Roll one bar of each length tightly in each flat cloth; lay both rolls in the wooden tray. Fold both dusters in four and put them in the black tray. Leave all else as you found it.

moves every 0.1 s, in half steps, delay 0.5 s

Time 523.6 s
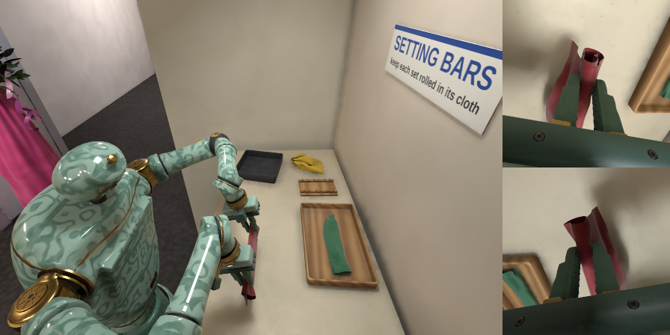C535 R487664348529596498405530508016e451617279 L493663395530595498595470492016e461618466

hold
B501501500
B502502500
B503503500
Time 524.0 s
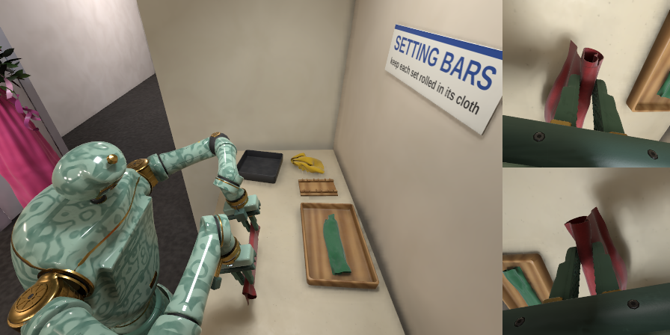C535 R488663348530595498405530508016e451617279 L493663395530595498595470492016e461618466

B504504500
B505505500
B506506500
B507507500
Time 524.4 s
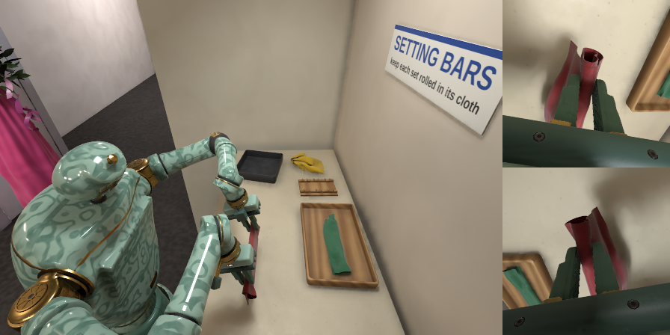C535 R488663348530595498405530508016e451617279 L493663395530595498595470492016e461618467

B507507500
B507507500
B508508500
B508508500
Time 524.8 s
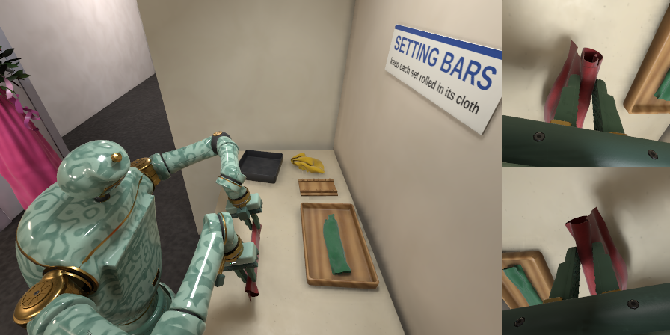C535 R490663350530595498405530508016e453617281 L495663397530595498595470492016e463618469

R498498501 B507507500
B507507500
B506507500
B505506500
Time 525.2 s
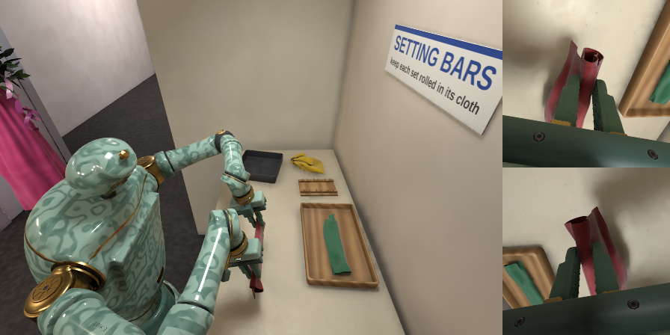C535 R493663353530595498405530508016e455617284 L498663400530595498595470492016e466618471

B505505500
B504504500
B503503500
hold
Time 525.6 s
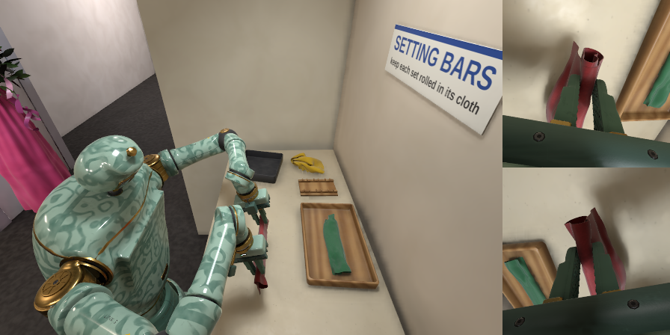C535 R496663356530595498405530508016e459617287 L502663403530595498595470492016e469618474

hold
B501501500
B502502500
B503503500
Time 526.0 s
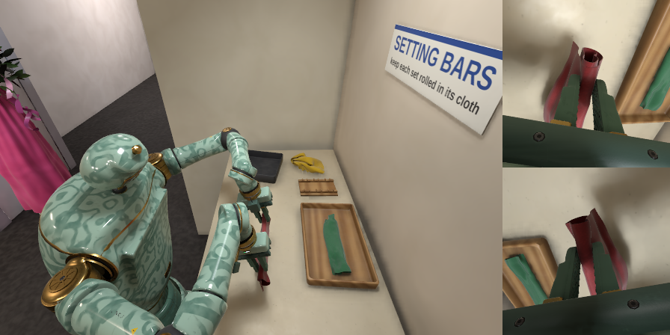C535 R498664358530595498405530508016e461617289 L504663405530595498595470492016e471618476

B504504500
B505505500
B506505500
B506506500
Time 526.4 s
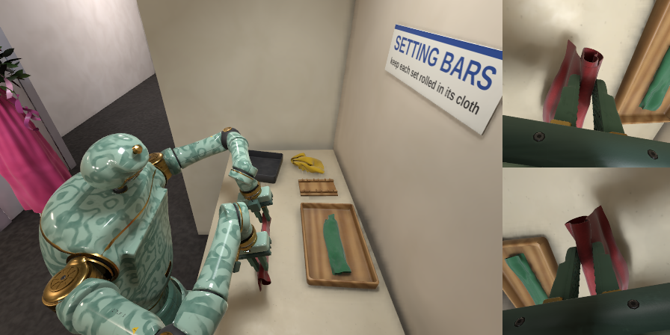C535 R499663358530595498405530508016e462617289 L504663405530595498595470492016e472618476

B507507500
B507507500
B507508500
B507508500
